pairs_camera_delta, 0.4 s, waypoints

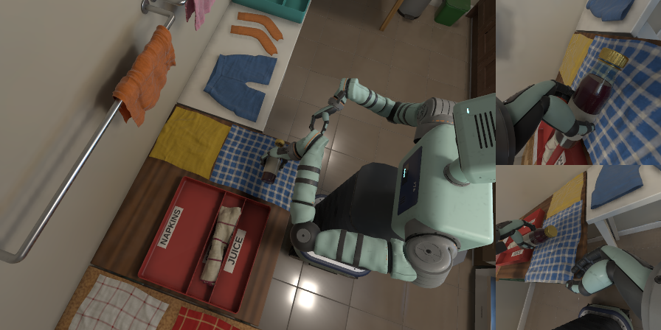R 278 -128 1091, -13 99 -10, -82 -5 57, 15, tips 13 26 104, 18 53 105, 3 53 105. L 93 2 1026, -18 63 76, 94 32 -5, 43, tips 13 -13 105, 18 -68 105, 3 -69 105. Base. Camera 1024, 8 -37 -92

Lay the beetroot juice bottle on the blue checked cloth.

R: position x=+0 y=+0 z=+0 grip=+1 thumb thumb_x=+0 thumb_y=+0 thumb_z=+0 index index_x=+0 index_y=+0 index_z=+0 middle middle_x=+0 middle_y=+0 middle_z=+0 | L: position x=-6 y=+8 z=+21 rotation rx=+0.3 ry=+0.0 rz=+0.6 grip=-15 thumb thumb_x=+2 thumb_y=-40 thumb_z=-15 index index_x=-1 index_y=+26 index_z=-6 middle middle_x=+1 middle_y=+17 middle_z=-4
